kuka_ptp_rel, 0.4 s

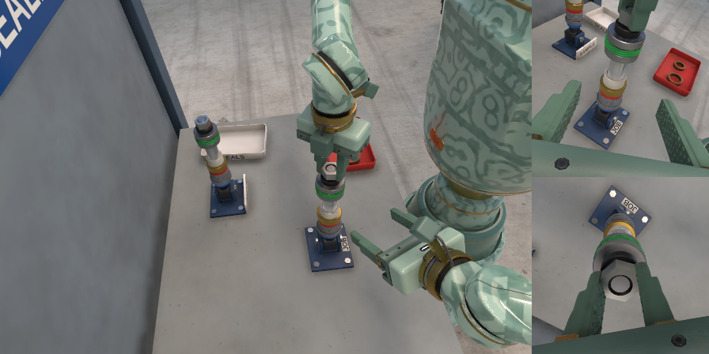R joints 115 -12 -105 70 142 -94 60, 438 123 1058, 0 1 -100, -71 70 0, 29. L joints 29 91 -42 123 161 -41 106, 393 248 1039, 30 -85 -42, -94 -33 0, 72. Torso joints 341. Base. Camera 564 537 1562, -1 -65 -76, -98 15 -12

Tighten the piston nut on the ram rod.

R: PTP_REL {A1 0.13, A2 0.17, A3 -0.14, A4 0.60, A5 -0.54, A6 0.62, A7 50.15}
R: GRIP(0.0)
L: PTP_REL {A1 -0.04, A2 -0.04, A3 -0.03, A4 0.01, A5 -0.08, A6 0.06, A7 -0.01}
